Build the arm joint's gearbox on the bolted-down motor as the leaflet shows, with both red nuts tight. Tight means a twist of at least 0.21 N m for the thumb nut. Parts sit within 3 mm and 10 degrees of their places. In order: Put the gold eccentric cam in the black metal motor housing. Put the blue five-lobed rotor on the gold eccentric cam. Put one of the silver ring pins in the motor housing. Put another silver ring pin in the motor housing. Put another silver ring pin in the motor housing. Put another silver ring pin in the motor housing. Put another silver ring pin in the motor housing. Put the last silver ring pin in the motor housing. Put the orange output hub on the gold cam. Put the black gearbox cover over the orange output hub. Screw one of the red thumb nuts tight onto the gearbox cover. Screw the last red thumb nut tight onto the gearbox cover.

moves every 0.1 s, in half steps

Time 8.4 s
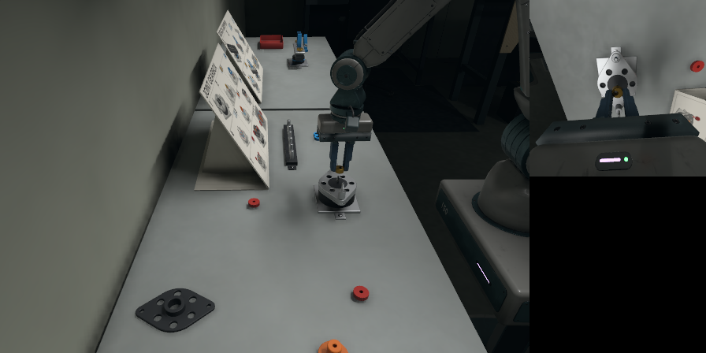C533 R542614442500600500400500495018e600493418

R497510504
R499510503
R498510501e485504496
R498512501e485504496
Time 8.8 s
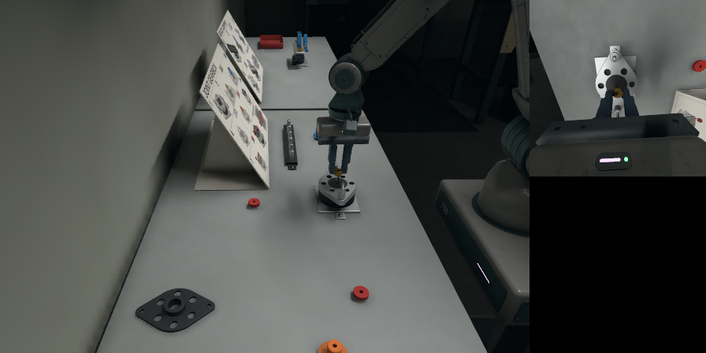C533 R542616443500600500400500495018e597494418

R498512501
R501512502500502500500
R501510502
R500510500
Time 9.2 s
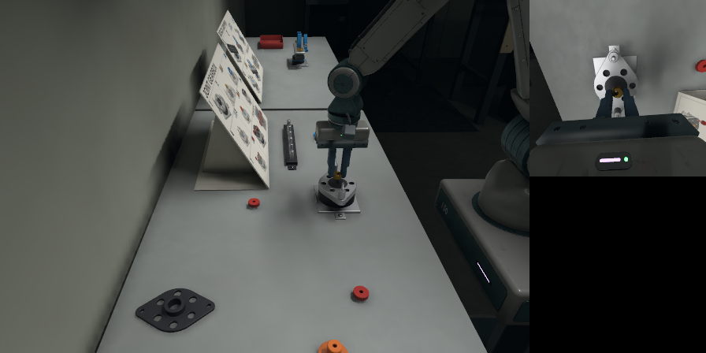C533 R541619443500600500400500496018e595495418

R500510500
R500512500
R500512500
R500512500
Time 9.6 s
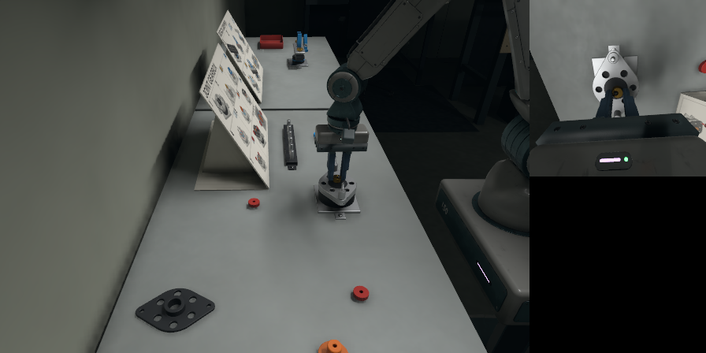C533 R541621443500600500400500496018e593495418

R500510500
hold
hold
R500502500500500500510
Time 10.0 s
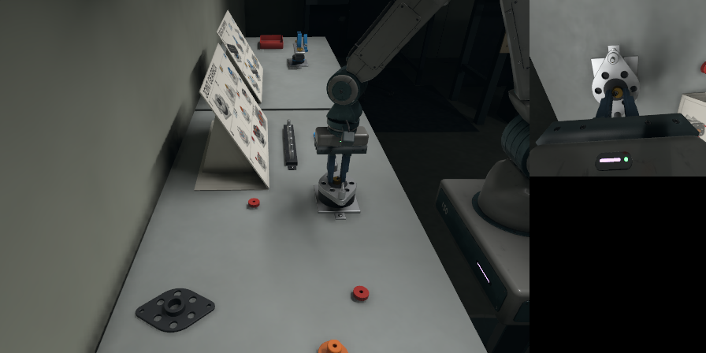C533 R541622443500600500400500496018e592496418

hold
hold
hold
R500496500
R500474500
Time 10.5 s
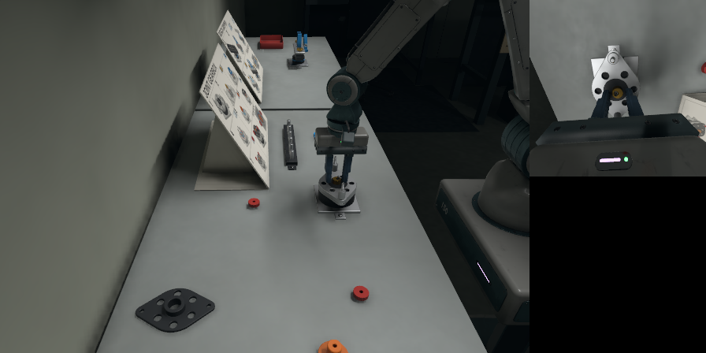C533 R541622443500600500400500496028e592496418

R500448504
R502428523500510500500
R503428549500522500540
R503454582500536500540
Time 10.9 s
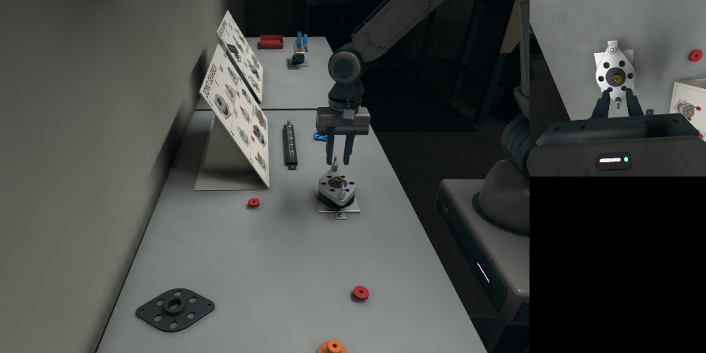C533 R542610447500600500400500503037e601493418

R502482605499548498533
R504500617499554498500
R504502622500554500500
R506502621500554500500
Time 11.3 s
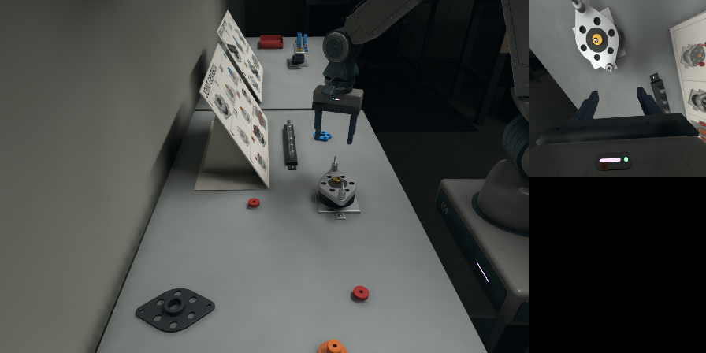C533 R542608470500600500407500537070e595495424

R506502621500554500500e452528540
R505502619500554500500e453532542
R505500619500554500500e456536547
R506500621500554500500e456540553
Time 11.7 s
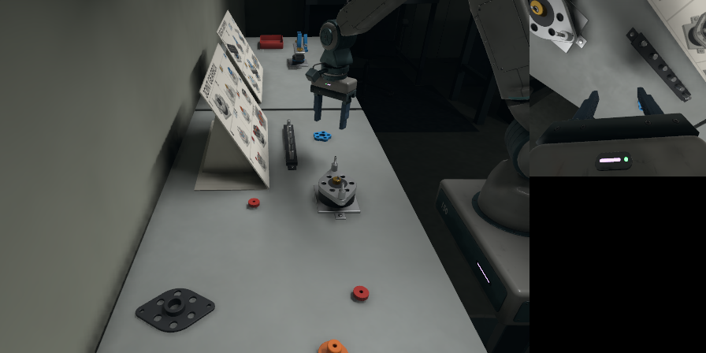C533 R543608494500600499428501569070e586502434

R506506621502554499500
R504522613502552499500
R503544602501548502500
R503572578501536502500
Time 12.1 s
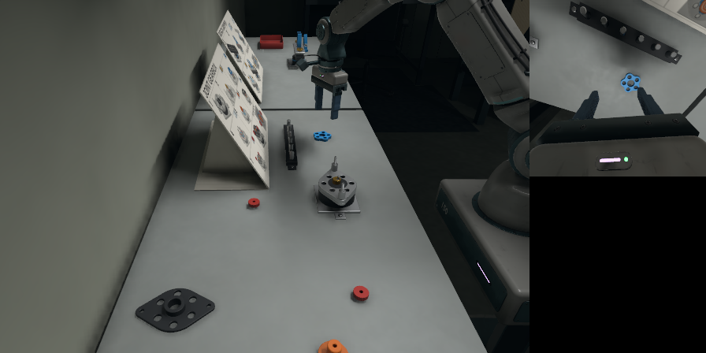C533 R544612517500600499457501590070e577512446

R503592549501522502500
R499586522500510500500
R499564507
R500532500
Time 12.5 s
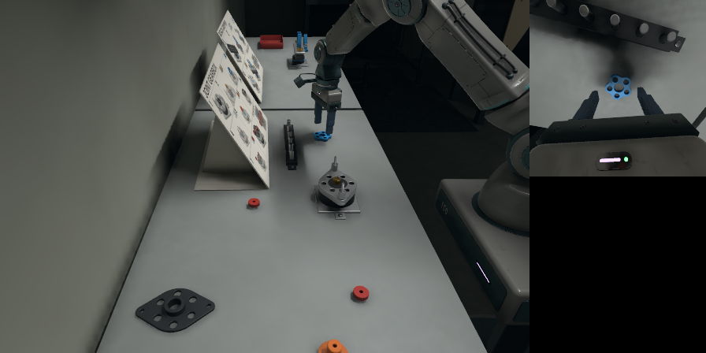C533 R544628524500600499467501594070e571522455

R501512497
hold
hold
hold
R500510500
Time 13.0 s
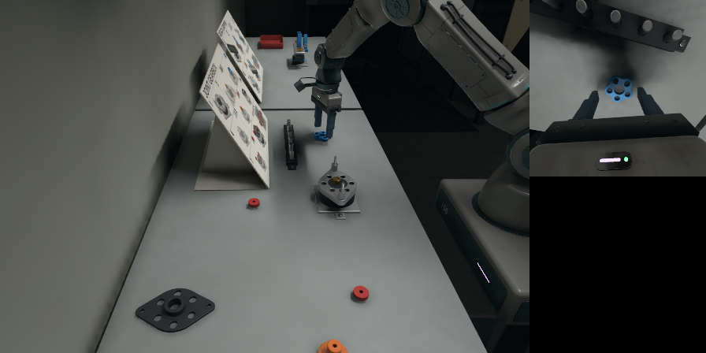C533 R544630523500600499467501594070e571522455

R498522501
R498526501
R498520501503500501500
R501512502
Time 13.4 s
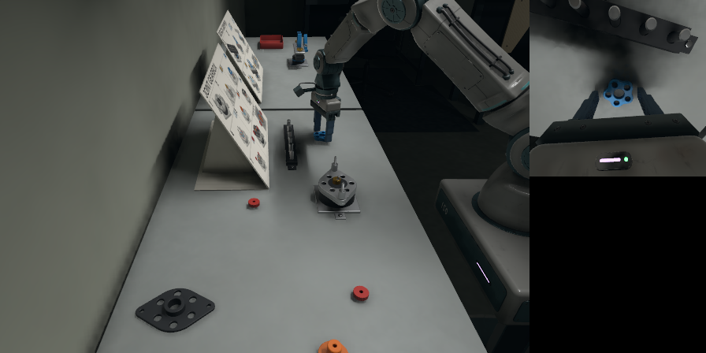C533 R544634524500600500467500594070e570524456

R502508499
hold
hold
hold
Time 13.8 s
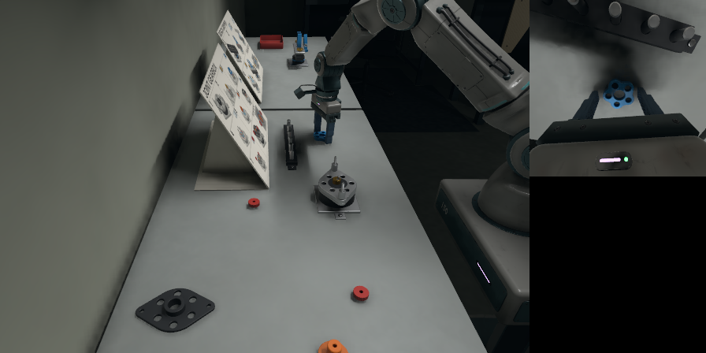C533 R544635523500600501467499594070e570525457

R500500500500500500460
R500500500500500500460
R500500500500500500460
R500500500500500500490
R500500500500500500490
R500500500500500500490
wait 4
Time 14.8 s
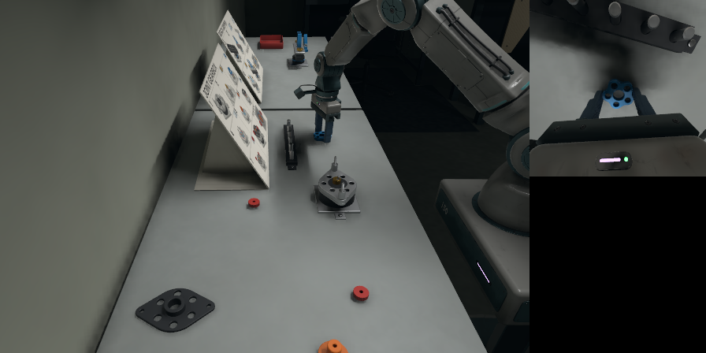C533 R544635523500600501467499594054e570525457

R500476500e499492489
R500448500
R499416498
R501402493
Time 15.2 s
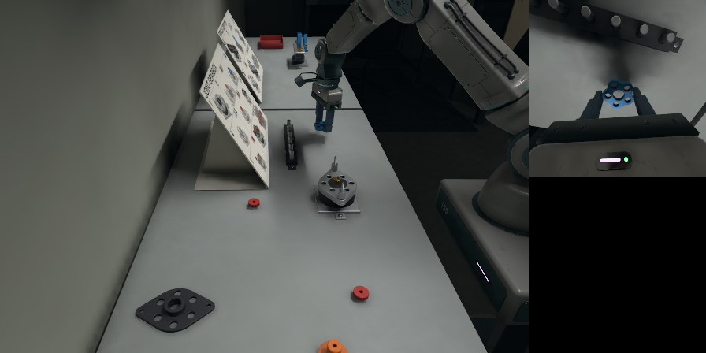C533 R544623523499600501467499594054e571521453

R500400471
R496414444
R496442416
R497472398e524454427
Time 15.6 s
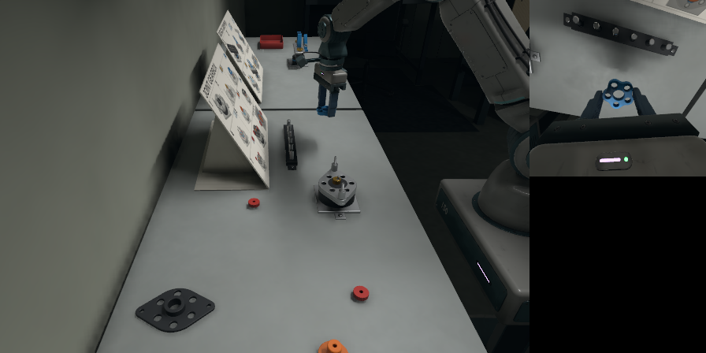C533 R544608511499600501467499594054e578509443

R497490389e522460428
R494496388499500498500
R496500387
R496500387
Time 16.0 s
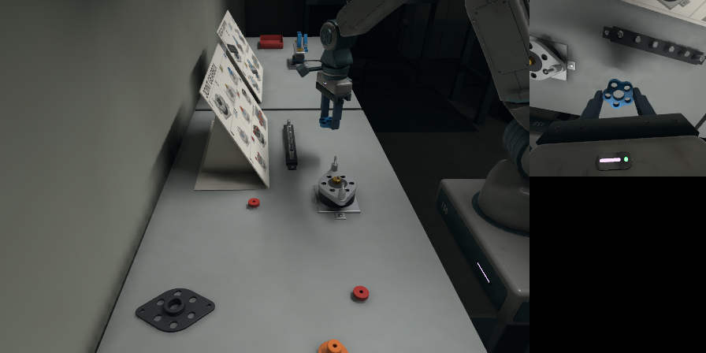C533 R543608488500600501467499594054e584501429

R496500387497502499500
R496500387
R497500389
R497498389500500500500
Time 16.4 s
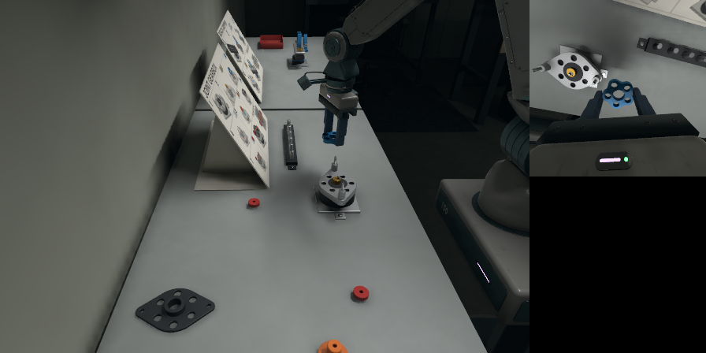C533 R542608466500600500468500595054e592496419

R496498387
R495504390
R497522404e511496466
R498540424500502500500e489506472
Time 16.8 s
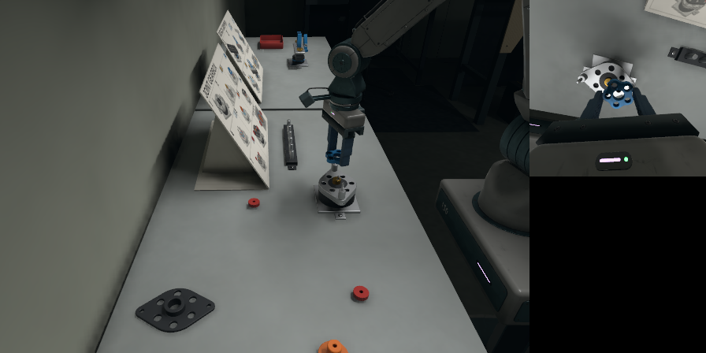C533 R542610445500600500468500595054e599493411

R499550454
R499546483
R500528500
hold
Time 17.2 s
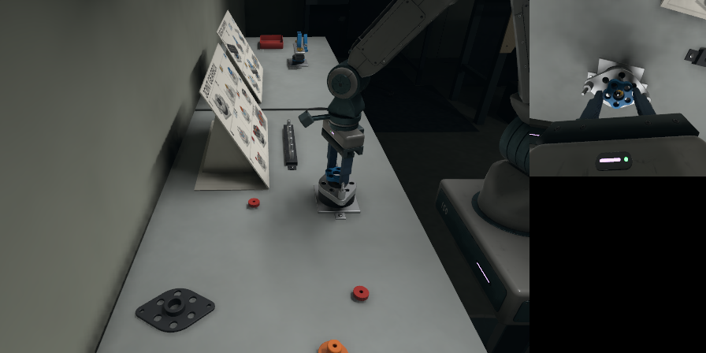C533 R541618441500600501469499595054e593495409

hold
hold
hold
R500504500
R502508499
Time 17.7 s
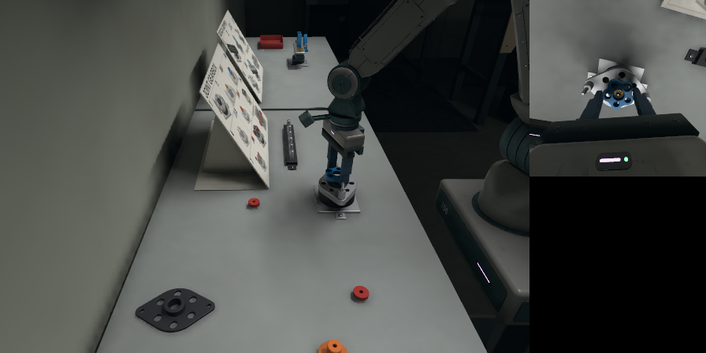C533 R542618441500600501469499595054e593495409

R502510499
R500510500
R500512500
R500512500
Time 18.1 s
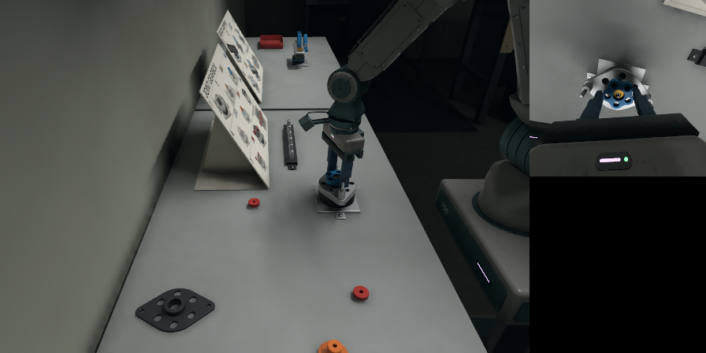C533 R542620441500600501469499595054e591496409

R501512502
R501510502
R500510500
hold
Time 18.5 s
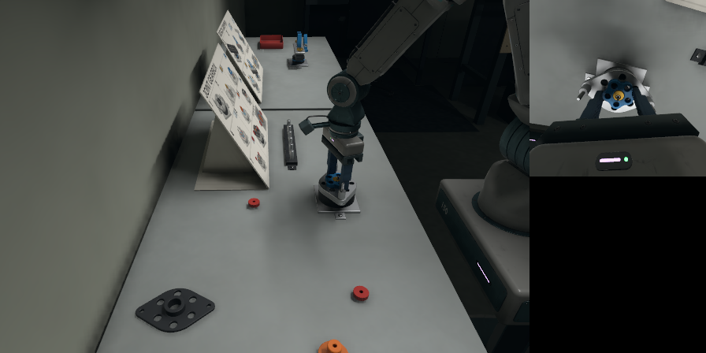C533 R542622441500600501469499595054e590497409

hold
R500500500
hold
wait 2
R500500500500500500510
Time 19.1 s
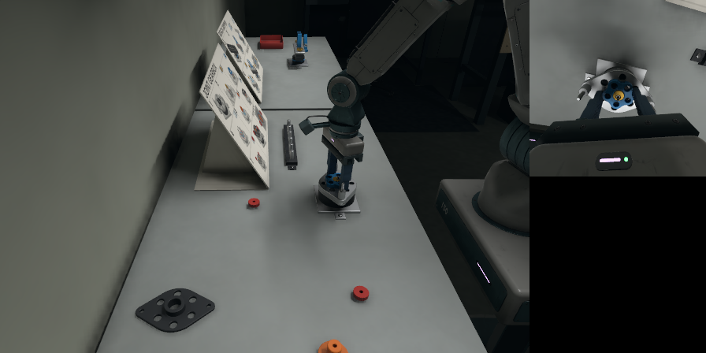C533 R542622441500600501469499595054e590497409

hold
hold
hold
R500498500
R500480500
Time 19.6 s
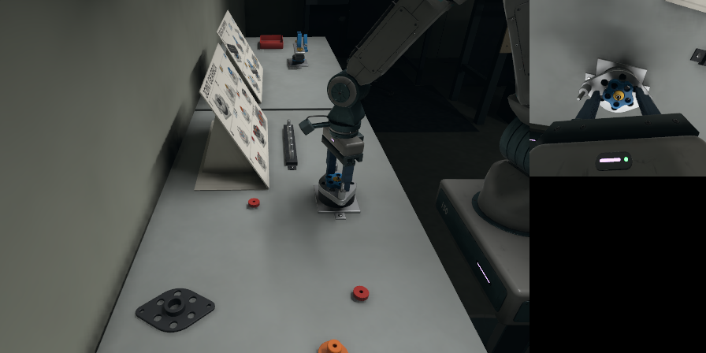C533 R542622441500600501469499595064e590497409

R498456501
R492432515498502501500
R483424534497504499463
R468446564499508498500
